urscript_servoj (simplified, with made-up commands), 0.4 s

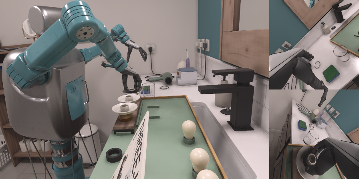R joints 132 12 -117 117 71 -41 72, 425 54 110, 1 0 -100, 69 72 0, 45, tips 14 15 125, 25 75 125, 6 76 126. L joints 121 81 -81 129 -96 87 -132, 428 333 227, 0 0 -100, -100 0 0, 96, tips 15 12 123, 21 -106 124, 4 -106 125. Torso joints 257. Base. Camera 567 -836 368, -14 95 -28, 99 11 -9
right: servoj([2.3109, 0.2177, -2.0406, 2.0472, 1.2473, -0.7095, 1.2623])
right: rq_move(135)
right: set_thumb([0.014, 0.015, 0.125])
right: set_index([0.025, 0.075, 0.125])
right: set_middle([0.006, 0.076, 0.126])
left: servoj([2.1144, 1.4220, -1.4051, 2.2554, -1.6672, 1.5162, -2.3086])
left: rq_move(0)
left: set_thumb([0.015, 0.012, 0.123])
left: set_index([0.021, -0.106, 0.124])
left: set_middle([0.004, -0.106, 0.125])
set_torso([0.257])
set_base([0.000, 0.000, 0.0000])

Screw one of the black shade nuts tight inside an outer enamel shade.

right: servoj([2.2309, 0.2939, -2.0154, 1.9459, 1.6225, -0.5519, 0.4723])
right: rq_move(114)
right: set_thumb([0.014, 0.011, 0.125])
right: set_index([0.024, 0.081, 0.125])
right: set_middle([0.006, 0.081, 0.126])
left: servoj([2.1140, 1.4210, -1.4053, 2.2550, -1.6677, 1.5162, -2.3081])
